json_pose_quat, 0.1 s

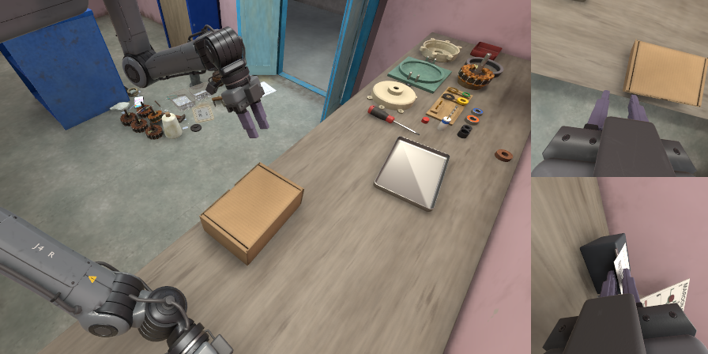R 774 -309 856, 96 -20 -21, 20 -4 98, 14. L 497 188 950, 47 -6 -88, -12 -99 0, 36. Base. Camera 778 -282 1409, -31 56 -77, 87 50 2
{"right": {"position": [0.774, -0.309, 0.856], "rotation": [0.489, 0.604, 0.489, 0.396], "gripper": 0.014}, "left": {"position": [0.497, 0.188, 0.950], "rotation": [0.016, 0.968, -0.057, 0.243], "gripper": 0.036}, "base": [0.000, 0.000, 0.000]}

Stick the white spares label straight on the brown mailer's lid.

{"right": {"position": [0.773, -0.310, 0.856], "rotation": [0.490, 0.604, 0.489, 0.395], "gripper": 0.000}}
